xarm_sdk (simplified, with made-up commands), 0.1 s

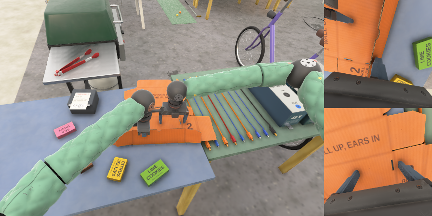R 774 -158 15, 0 0 -100, -50 -86 0, 110. L 756 18 65, 0 0 -100, -87 49 0, 0. Base. Camera 351 241 759, 53 -41 -75, -57 -82 5
right.set_servo_cartesian([774.5, -158.3, 14.7, -179.9, 0.0, -30.3])
right.set_gripper_position(850)
left.set_servo_cartesian([756.3, 18.0, 64.7, -179.8, 0.1, -119.5])
left.set_gripper_position(0)
base.move(0.0, 0.0, 0.0)

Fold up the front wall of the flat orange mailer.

right.set_servo_cartesian([773.2, -158.8, 2.3, -180.0, -0.1, -29.6])
left.set_servo_cartesian([730.3, 37.3, 73.7, -179.9, 0.1, -113.7])
base.move(-0.1, -0.1, 0.0)
